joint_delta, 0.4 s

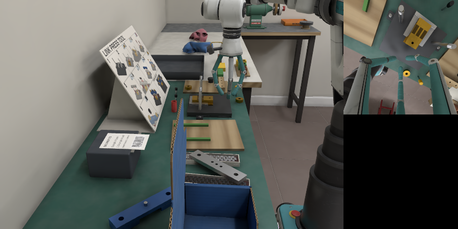R joints 98 53 -96 128 -92 86 -18, 371 -141 57, 0 0 -100, 5 -100 0, 32, tips 0 -22 200, 20 12 200, -19 11 200. Torso joints 282. Base. Camera 409 926 480, 14 -89 -43, -99 -15 -2

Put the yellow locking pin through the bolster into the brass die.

R532679521554537539375494t500501500i497498500m502500500 B500500500
